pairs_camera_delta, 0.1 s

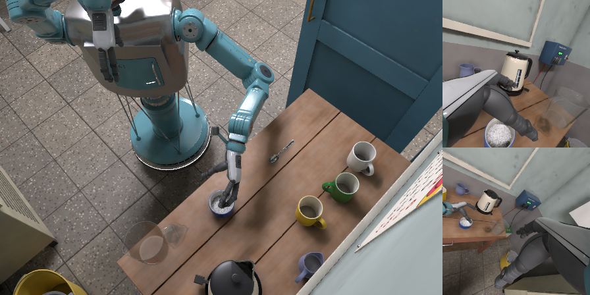R -276 -232 967, 5 46 89, -2 89 -45, 96, tips 15 -12 123, 21 106 124, 4 106 125. L -26 133 1147, -68 66 32, -50 -73 46, 96, tips 15 12 123, 21 -106 124, 4 -106 125. Camera 2048, -5 -46 -89

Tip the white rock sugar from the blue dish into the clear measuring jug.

R: position x=+0 y=+0 z=+0 | L: position x=+19 y=+3 z=+26 rotation rx=-0.9 ry=-4.9 rz=-2.0
